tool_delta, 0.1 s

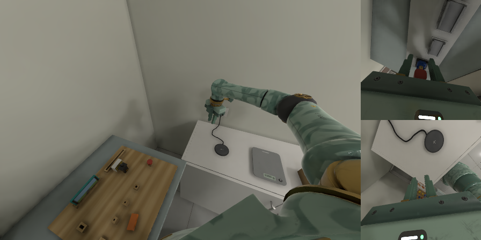R 186 477 529, -1 100 0, 49 1 -87, 20. L -638 604 -210, -13 96 -24, 99 13 -1, 40. Base. Camera 1527, 0 67 74, 100 0 0

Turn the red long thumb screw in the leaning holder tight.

R501501500 L493491471500500500500 B500500500
